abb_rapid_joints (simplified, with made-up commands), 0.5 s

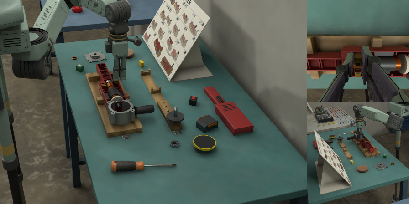R joints -66 109 64 133 59 95 -72, 527 -37 107, 0 0 -100, -1 -100 0, 13. Torso joints 617. Base. Camera 178 -1494 974, 26 79 -55, 95 -30 3
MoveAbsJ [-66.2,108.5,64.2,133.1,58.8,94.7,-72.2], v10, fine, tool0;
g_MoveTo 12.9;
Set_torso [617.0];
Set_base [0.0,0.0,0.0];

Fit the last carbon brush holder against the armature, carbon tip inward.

MoveAbsJ [-66.4,108.4,64.7,133.5,59.2,94.3,-73.1], v10, fine, tool0;
g_MoveTo 0.1;
